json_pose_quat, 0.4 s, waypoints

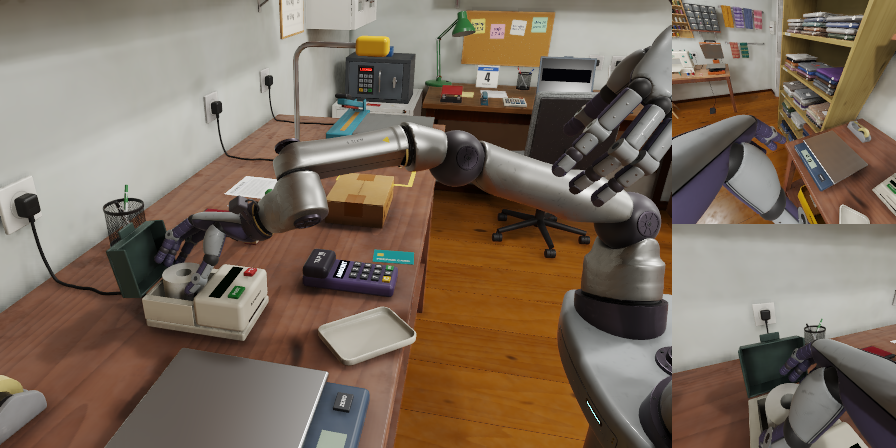R 821 0 88, 55 39 -74, 70 -69 16, 79, tips 16 3 137, 27 99 138, 6 99 138, -16 99 134. L 291 194 381, 54 -25 -80, -27 -96 11, 106, tips 17 12 136, 28 -115 137, 5 -116 138, -18 -116 134. Camera 494 750 543, 7 -90 -43, -100 -9 1
{"right": {"position": [0.821, 0.000, 0.088], "rotation": [0.068, -0.849, -0.385, -0.355], "gripper": 0.079, "thumb": [0.016, 0.003, 0.137], "index": [0.027, 0.099, 0.138], "middle": [0.006, 0.099, 0.138], "ring": [-0.016, 0.099, 0.134]}, "left": {"position": [0.291, 0.194, 0.381], "rotation": [0.097, 0.942, -0.114, 0.300], "gripper": 0.106, "thumb": [0.017, 0.012, 0.136], "index": [0.028, -0.115, 0.137], "middle": [0.005, -0.116, 0.138], "ring": [-0.018, -0.116, 0.134]}}

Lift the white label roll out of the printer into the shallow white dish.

{"right": {"position": [0.821, 0.000, 0.084], "rotation": [0.068, -0.849, -0.385, -0.356], "gripper": 0.071, "thumb": [0.016, 0.010, 0.137], "index": [0.026, 0.093, 0.138], "middle": [0.005, 0.093, 0.138], "ring": [-0.016, 0.095, 0.134]}}
